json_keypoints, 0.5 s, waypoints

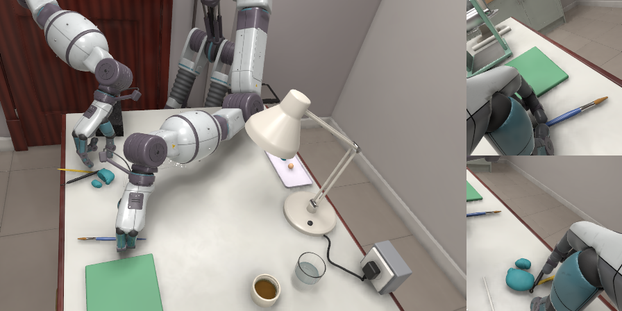R 735 81 49, 6 23 -97, 96 -26 0, 26, tips 22 25 153, 22 90 154, 8 54 93. L 900 305 -1, 10 -11 -99, -81 -59 -2, 0, tips 24 -46 133, 28 -66 135, 9 -54 83. Camera 1312 677 808, -72 -23 -65, -44 88 17
{"right": {"points": [727.3, 52.9, 165.5, 712.7, 86.9, 49.1, 757.1, 74.7, 49.1], "thumb": [21.5, 25.4, 153.0], "index": [22.1, 89.6, 154.4], "middle": [8.3, 54.2, 92.8]}, "left": {"points": [888.3, 317.4, 117.3, 892.0, 298.7, -1.5, 908.2, 310.4, -1.2], "thumb": [24.5, -46.0, 132.9], "index": [28.0, -66.2, 135.3], "middle": [8.6, -54.0, 83.4]}}

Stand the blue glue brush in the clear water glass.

{"right": {"points": [727.4, 53.0, 165.7, 712.9, 86.9, 49.3, 757.3, 74.8, 49.2], "thumb": [21.5, 25.7, 153.0], "index": [21.9, 89.9, 154.4], "middle": [8.2, 54.2, 92.9]}, "left": {"points": [888.1, 317.1, 142.1, 891.6, 299.4, 23.0, 907.9, 311.2, 23.5], "thumb": [25.2, -48.8, 131.1], "index": [28.6, -62.5, 133.4], "middle": [8.6, -55.0, 81.4]}}
